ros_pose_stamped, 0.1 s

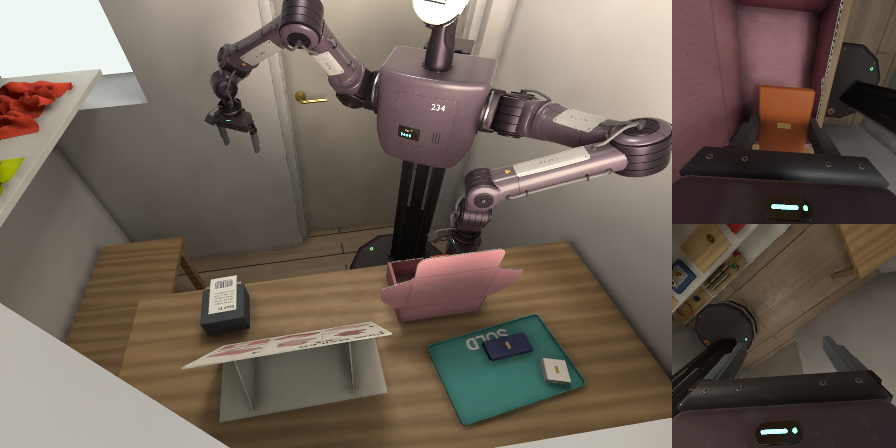R 251 -562 259, 0 0 -100, 0 -100 0, 110. L 361 188 119, 1 0 -100, -86 -51 0, 67. Base. Camera 997 133 946, -59 -29 -75, -40 92 -4
right_pose: {position: {x: 0.2508, y: -0.5622, z: 0.2591}, orientation: {x: 1.000, y: 0.000, z: -0.001, w: 0.000}}
right_gripper: {position: 0.1100}
left_pose: {position: {x: 0.3611, y: 0.1878, z: 0.1193}, orientation: {x: -0.868, y: 0.496, z: -0.003, w: 0.000}}
left_gripper: {position: 0.0670}
base: {forward: 0.0000, left: 0.0000, turn_left: 0.000}

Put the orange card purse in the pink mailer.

right_pose: {position: {x: 0.2518, y: -0.5631, z: 0.2583}, orientation: {x: 1.000, y: 0.000, z: -0.001, w: -0.001}}
left_pose: {position: {x: 0.3870, y: 0.1523, z: 0.1107}, orientation: {x: -0.868, y: 0.496, z: -0.003, w: 0.000}}
left_gripper: {position: 0.0572}
base: {forward: 0.0001, left: 0.0000, turn_left: 0.000}
